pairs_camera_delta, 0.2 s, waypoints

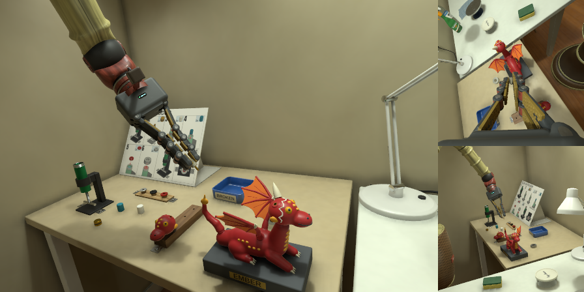R -64 23 496, 64 77 -6, -71 56 -41, 9. Camera 371, -11 -96 -27

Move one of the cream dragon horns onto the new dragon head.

position x=-23 y=+6 z=+30 rotation rx=+0.9 ry=+9.5 rz=+2.9 grip=-9
